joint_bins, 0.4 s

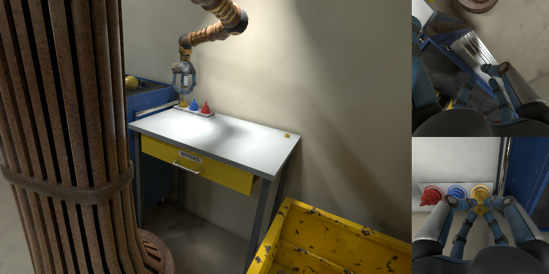R joints 18 76 -102 74 80 -75 28, 754 -23 973, 0 0 -100, 87 50 0, 28, tips 0 -23 178, 24 0 179, 0 25 179, -24 0 179. L joints 86 78 -115 141 63 -85 51, 398 339 1033, 0 0 -100, -99 14 0, 20, tips 0 14 179, 140 0 161, 0 -26 179, -45 0 179. Torso joints 510. Base. Camera -623 -560 1342, 88 24 -41, 30 -95 8

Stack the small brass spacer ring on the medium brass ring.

127 126 127 126 126 130 127 18 128 128 128 128 128 128 128 128 128 128 128 128 128 128 128 128 128 128 128 26 128 128 128 128 128 128 128 128 128 128 128 128 128 128 128 128
